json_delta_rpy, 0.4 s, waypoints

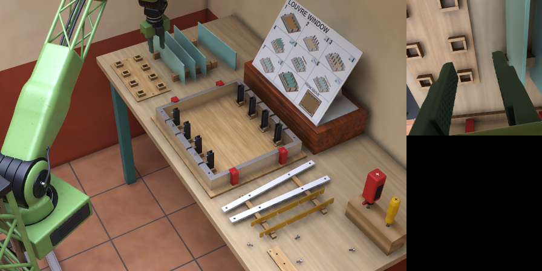R 952 279 118, 0 0 -100, 95 -31 0, 40. Base. Camera -492 -1055 1493, 58 44 -69, 60 -80 -1

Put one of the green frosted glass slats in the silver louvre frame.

{"arm": {"position": {"x": 0.2, "y": -0.8, "z": -0.1}}, "base": {"forward": 33.5, "left": 76.3, "turn_left": -4.7}}
